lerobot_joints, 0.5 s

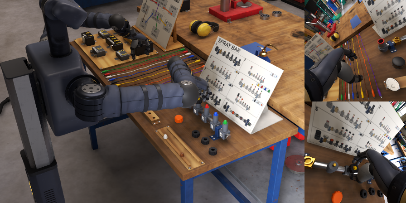R joints 82 13 -96 83 46 -81 93, 617 -11 954, 0 0 -100, 96 -28 0, 35, tips 14 21 124, 24 70 125, 6 70 125, -10 43 56, -22 42 51. L joints 92 76 -89 124 59 -73 63, 496 327 1062, 0 0 -100, -98 -18 0, 60, tips 15 -9 124, 24 -84 125, 6 -85 126, -10 -40 66, -21 -39 60. Torso joints 743. Base. Camera -232 -1348 1985, 35 76 -55, 89 -45 -5
{"right_j1.pos": 82.4, "right_j2.pos": 12.9, "right_j3.pos": -96.2, "right_j4.pos": 82.7, "right_j5.pos": 46.3, "right_j6.pos": -81.3, "right_j7.pos": 92.9, "right_grip.pos": 36, "right_thumb_x.pos": 13.7, "right_thumb_y.pos": 20.7, "right_thumb_z.pos": 124.5, "right_index_x.pos": 24.3, "right_index_y.pos": 70.4, "right_index_z.pos": 125.2, "right_middle_x.pos": 5.8, "right_middle_y.pos": 70.5, "right_middle_z.pos": 125.1, "right_ring_x.pos": -10.0, "right_ring_y.pos": 42.5, "right_ring_z.pos": 56.4, "right_little_x.pos": -22.2, "right_little_y.pos": 42.1, "right_little_z.pos": 51.1, "left_j1.pos": 91.6, "left_j2.pos": 76.1, "left_j3.pos": -89.1, "left_j4.pos": 124.2, "left_j5.pos": 59.1, "left_j6.pos": -73.1, "left_j7.pos": 63.1, "left_grip.pos": 63, "left_thumb_x.pos": 14.7, "left_thumb_y.pos": -9.0, "left_thumb_z.pos": 124.4, "left_index_x.pos": 23.9, "left_index_y.pos": -84.0, "left_index_z.pos": 125.4, "left_middle_x.pos": 5.9, "left_middle_y.pos": -84.6, "left_middle_z.pos": 125.5, "left_ring_x.pos": -10.3, "left_ring_y.pos": -40.2, "left_ring_z.pos": 66.2, "left_little_x.pos": -21.2, "left_little_y.pos": -39.5, "left_little_z.pos": 59.8, "t1.pos": 743.0, "forward.pos": 0.0, "left.pos": 0.0, "turn_left.pos": 0.0}

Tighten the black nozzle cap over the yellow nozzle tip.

{"right_j1.pos": 85.6, "right_j2.pos": 24.3, "right_j3.pos": -100.1, "right_j4.pos": 84.3, "right_j5.pos": 68.2, "right_j6.pos": -44.5, "right_j7.pos": 32.0, "right_grip.pos": 36, "right_thumb_x.pos": 13.9, "right_thumb_y.pos": 21.2, "right_thumb_z.pos": 124.4, "right_index_x.pos": 23.4, "right_index_y.pos": 71.2, "right_index_z.pos": 125.2, "right_middle_x.pos": 5.8, "right_middle_y.pos": 71.5, "right_middle_z.pos": 125.1, "right_ring_x.pos": -10.0, "right_ring_y.pos": 40.3, "right_ring_z.pos": 63.4, "right_little_x.pos": -21.8, "right_little_y.pos": 40.6, "right_little_z.pos": 57.5, "left_j1.pos": 91.7, "left_j2.pos": 76.1, "left_j3.pos": -89.0, "left_j4.pos": 124.2, "left_j5.pos": 59.3, "left_j6.pos": -73.2, "left_j7.pos": 63.0, "left_grip.pos": 63, "left_thumb_x.pos": 14.7, "left_thumb_y.pos": -9.0, "left_thumb_z.pos": 124.4, "left_index_x.pos": 23.9, "left_index_y.pos": -84.2, "left_index_z.pos": 125.4, "left_middle_x.pos": 5.9, "left_middle_y.pos": -84.7, "left_middle_z.pos": 125.5, "left_ring_x.pos": -10.3, "left_ring_y.pos": -40.2, "left_ring_z.pos": 66.1, "left_little_x.pos": -21.7, "left_little_y.pos": -39.3, "left_little_z.pos": 59.2, "t1.pos": 741.5, "forward.pos": -0.3, "left.pos": 0.0, "turn_left.pos": 0.0}
